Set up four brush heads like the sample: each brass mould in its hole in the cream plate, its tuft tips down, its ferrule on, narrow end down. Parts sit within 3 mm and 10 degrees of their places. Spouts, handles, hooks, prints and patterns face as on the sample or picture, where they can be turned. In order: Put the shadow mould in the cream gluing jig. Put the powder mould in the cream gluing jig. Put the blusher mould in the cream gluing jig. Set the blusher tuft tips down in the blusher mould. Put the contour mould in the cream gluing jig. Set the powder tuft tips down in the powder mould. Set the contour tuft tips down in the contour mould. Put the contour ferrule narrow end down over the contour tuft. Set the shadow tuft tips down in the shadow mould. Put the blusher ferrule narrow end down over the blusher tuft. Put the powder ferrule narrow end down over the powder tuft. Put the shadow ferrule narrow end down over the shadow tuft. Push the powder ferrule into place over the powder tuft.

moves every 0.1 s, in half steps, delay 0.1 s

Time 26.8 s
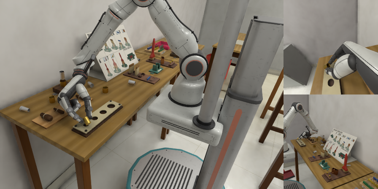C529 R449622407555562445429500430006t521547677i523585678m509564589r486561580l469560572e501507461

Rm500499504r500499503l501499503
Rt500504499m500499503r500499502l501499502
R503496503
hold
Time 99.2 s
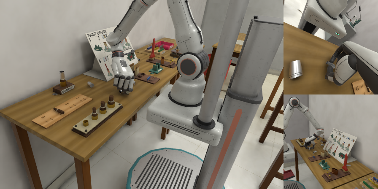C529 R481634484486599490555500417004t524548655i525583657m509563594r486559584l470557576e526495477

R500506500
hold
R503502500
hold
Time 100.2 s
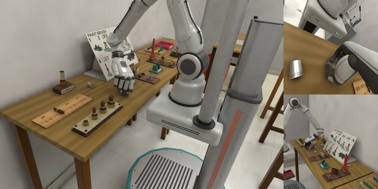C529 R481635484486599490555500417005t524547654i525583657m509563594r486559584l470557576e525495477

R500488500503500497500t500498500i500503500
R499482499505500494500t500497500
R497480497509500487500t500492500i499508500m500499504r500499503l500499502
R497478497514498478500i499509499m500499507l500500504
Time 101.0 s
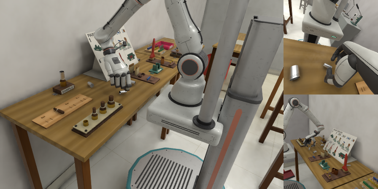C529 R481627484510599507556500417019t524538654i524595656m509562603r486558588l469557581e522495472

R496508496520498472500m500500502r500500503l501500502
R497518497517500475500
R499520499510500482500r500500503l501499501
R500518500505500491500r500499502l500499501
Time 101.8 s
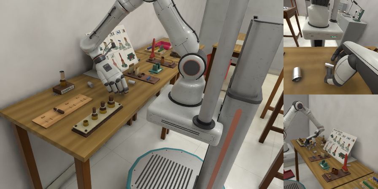C529 R481631484532592522556500417019t524538655i524595656m509562606r486557593l469555584e508503471

R503500500
R504510496500498500500
R504522493t500503500i500498500
R503524494499498501500t500509500i500492500
R501518499t500505500i500496500
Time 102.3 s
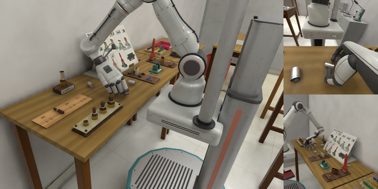C529 R481633484532592522557500418019t524538655i524595656m509562606r486557593l469555584e507504471

Rt500502499i500498499m500500499r500500499l501500499
Rt500497500i500498500m499500500r500500501l501500500
Rt500500501i501496501
Rt500502501i500496501
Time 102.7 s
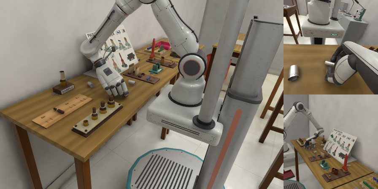C529 R481636483532592522557500418011t524543654i525590656m509562605r486557593l470555584e506505472

Rt500504500i500495500
Rt500504500i500495500
Rt500504500i501495500
Rt500499500i500499500
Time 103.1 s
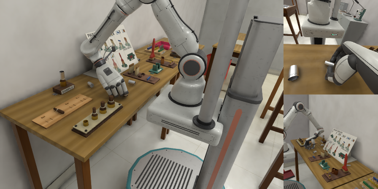C529 R481636483531592522557500418006t525546654i525585657m508561605r486557594l470555584e506505472

Rt500502498i500497498m500500499r500500498l500500499
Rt500506497i501493496m501500496r500500496l500500496
Rt501510496i502490495m501500495r500500496l501500496
R499488499500498503500t501506498i501494497m500500495r500500496l501501496
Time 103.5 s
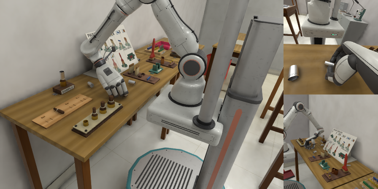C529 R481636483531592522557500418004t525547654i525583656m509561604r486557592l470556583e506505472

R496478496497498506500t500504499i500496499m500500495r500500496l501501496
R488470492489498512500m500500496r499500496
R478468488482496516500t501505499m500500496r499501496l500501497
R466466478477496522500t501506498i501494498m500500496r500501496l500501497
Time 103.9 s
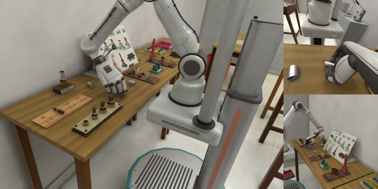C529 R479632482527595519559500419004t524547654i525583656m509562597r486557587l470557578e509502471

R459468468476496527500t501507497i501493497m500500496r500501496l500501497
R460468461476496527500t501508497i501492496m500500496r500501496l500501497
R467470456476494527500t502509496i502491495m500501497
R475468453476494527500t502510496i502490495r499502498l500501498
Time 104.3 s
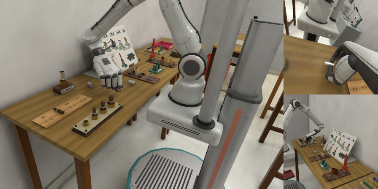C529 R470625475508600502562497421003t524548654i525583657m509562592r486558582l470558574e515498470

R479468449474494525500m500502498l500501499
R486468447474496525500t501511496r499502499
R492468444473496527500r500502499
R494468444473494527500
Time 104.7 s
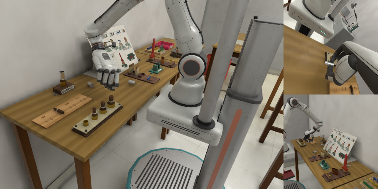C529 R464619462489598484566496425004t525548654i526582656m509564589r486559580l469559572e522494467

R497470443474494525500
R500474441474494525500
R501476439473494527500
R500478438473496527500
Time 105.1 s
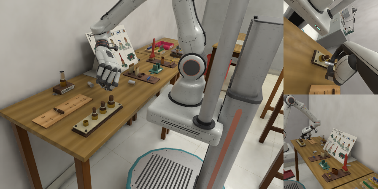C529 R461612448471589466570496429004t525548654i526582656m509564589r486561580l469559572e530490464

R498480439474496525500
R498486436474494525500
R497490435473494527500
R495496434473494527500
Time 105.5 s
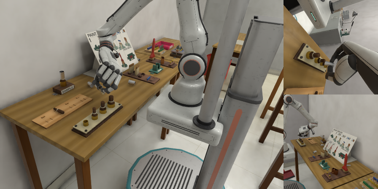C529 R460607434456574449573497432004t525548654i526582656m509564589r486561580l469559572e534488462

R493502437473494527500
R490512445476494524500
R491518457478494521500
R496522472484496515500
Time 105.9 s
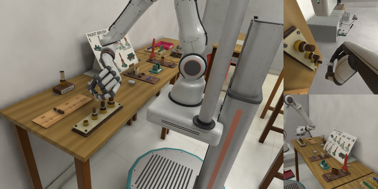C529 R457606419446554436576500436004t525548654i526582656m509564589r486561580l469559572e530490462

R499522486492498506500
R501514496t502509496i502491496
Rt501506498i501495498
Rt501505498
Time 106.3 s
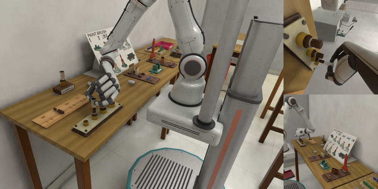C529 R456610415444545431578500437004t525548654i526582656m509564589r486561580l469559572e523493463

R503498500i500495498
hold
hold
R503500503496500499500
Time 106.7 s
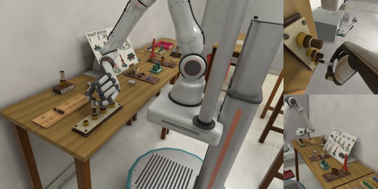C529 R456610415444545431578500437004t525548654i525583657m509564589r486561580l469559572e524493463

R503502503493500499500
R500506503496500499500
R501508501
R501508501
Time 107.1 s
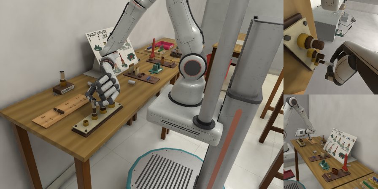C529 R456610415444544429578497437004t525548654i525583657m509564589r486561580l469559572e521494464

R501506501t501504499i501496499
Rt500501500i500499500
R503498500t500499500i500501500
Rt500499500
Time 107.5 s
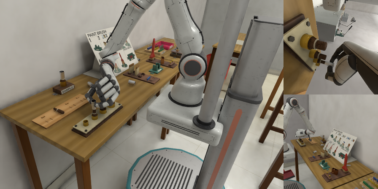C529 R456612415444544429578497437005t525548655i525583657m509564589r486561580l469559572e520495465

Rt500498499i500502499
Rt500498499i499502499
Rt500494500i499507499m500499503r500499502l500499502
Rt500492501i499510500m500499508r500496505
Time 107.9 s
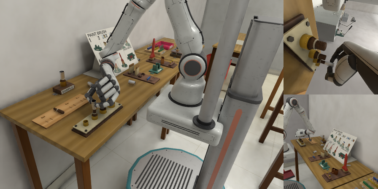C529 R456612415444544429578497437008t525545654i525585657m509564589r486561580l469559572e520495465

Rm500497510r500497509l501497507
Rt500497500m500499510r500499506l501499504
Rm500500508r500500504l501498507
Rr500500503l501499506
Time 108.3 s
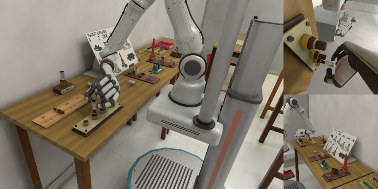C529 R456612415444544429578497437019t524538655i524595657m509561599r486557588l469557578e520495465

Rm500500503
Rr500500503
Rr500500503
Rr500500503l500500501
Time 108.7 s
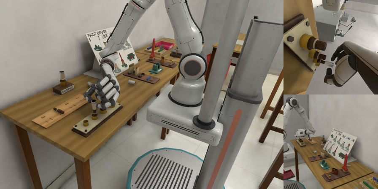C529 R456612415444544429578497437019t524538654i524595657m509561605r486557591l470556584e520495465

hold
hold
R500500500
R499500499t500503500i500497500
Rt500508500i501491500
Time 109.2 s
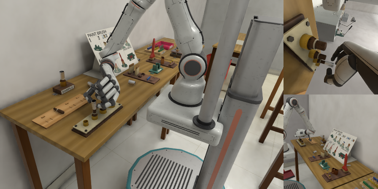C529 R456612415444544429578497437019t524538654i524595657m509561605r486557594l469556585e520495465

Rt500502500i500499500
Rt500503499i501497498m500500499r500500499l501500499
Rt500498500i500497500m499500501r500499500l501500500
Rt500504500
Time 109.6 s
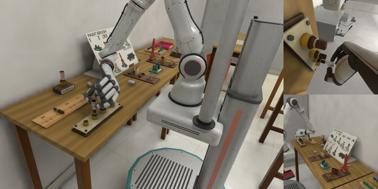C529 R456612415444544429578497437013t524542654i525591656m509561605r486557594l470556585e520495464

Ri500496501r500500501
Rt500504500i501496500
Rt500503500m500501500
Rt500503500
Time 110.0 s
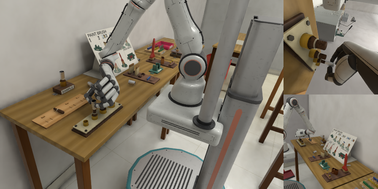C529 R456612415444544429578497437007t524546654i525587657m508561605r486557594l470556585e520495464

Rt500499500
Rt500503498i500494497m500500499r500500498l500500499
Rt501508496i501490495m500500495r500500496l500500496
Rt501512495i502487494r500500496l501500496
